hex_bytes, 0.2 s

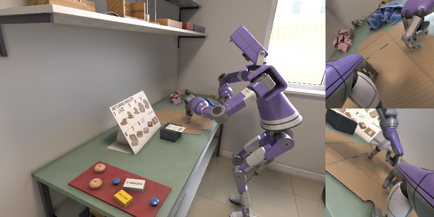R 393 604 1440, -27 96 -6, -96 -27 1, 30, tips 16 16 107, 16 78 108, 6 44 74, -10 40 66. L 240 597 1424, -1 100 3, -15 2 -99, 70, tips 7 12 121, 16 -102 125, 6 -44 75, -10 -40 66. Base. Camera 1410, 1 34 94, 100 -2 0

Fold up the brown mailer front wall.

80181E7C175E7F57F7D808017FA80C8008008008008008008008008008008008008008008006DA7F37FC8007F680C7FE800800800800800800800800800
